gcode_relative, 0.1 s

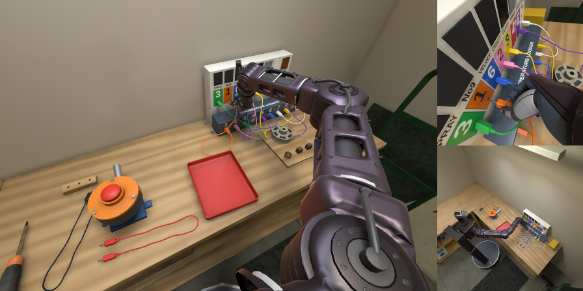R 590 -484 129, 65 29 -70, -15 -85 -50, 2, tips 14 29 104, 16 49 106, 6 38 52, -8 36 47, -18 35 43. Base. Head -37 46. Camera 116 -52 546, 55 -42 -72, -60 -80 0

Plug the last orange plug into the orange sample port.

G91 G1 X0.0 Y0.0 Z0.0 A0.0 B0.0 C0.0 S0.0
M100 (thumb) 1.2 -0.9 -0.1
